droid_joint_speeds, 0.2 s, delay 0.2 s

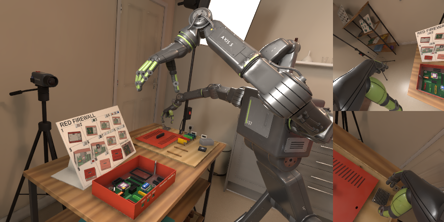R joints 105 95 -133 49 123 -42 -14, 286 -777 80, -2 20 -98, 75 -65 -15, 61, tips 15 9 125, 24 85 126, 6 84 125, -10 40 66, -21 39 60. L joints 110 23 -69 72 71 -98 45, 578 119 478, 0 0 -100, -100 0 0, 96, tips 15 12 123, 21 -106 124, 4 -106 125, -13 -107 122, -28 -104 102. Torso joints 444. Base. Camera 708 723 568, -25 -93 -25, -97 23 11

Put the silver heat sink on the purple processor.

[0.00, -0.01, -0.01, -0.01, 0.02, 0.00, -0.01, 0.36, 0.000, 0.000, 0.000, 0.000, 0.000, 0.000, 0.000, 0.000, 0.000, 0.000, 0.000, 0.000, 0.000, 0.000, 0.000, 0.00, 0.00, 0.00, 0.00, 0.00, 0.00, 0.00, 0.00, 0.000, 0.000, 0.000, 0.000, 0.000, 0.000, 0.000, 0.000, 0.000, 0.000, 0.000, 0.000, 0.000, 0.000, 0.000, 0.000, 0.000, 0.000, 0.00]
